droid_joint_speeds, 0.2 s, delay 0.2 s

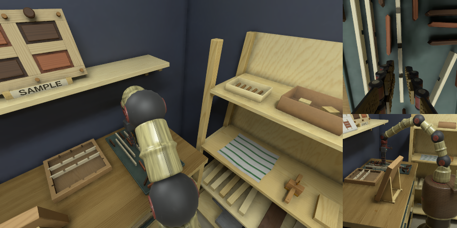R joints 38 21 24 78 0 57 -17, 538 -390 61, -1 0 -100, -35 -94 0, 20. Torso joints 123. Base. Camera 19 110 771, 38 -71 -59, -88 -48 0

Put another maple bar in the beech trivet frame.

[0.00, 0.03, 0.03, 0.01, 0.00, -0.07, 0.00, 0.85, 0.000, 0.000, 0.000, 0.00]
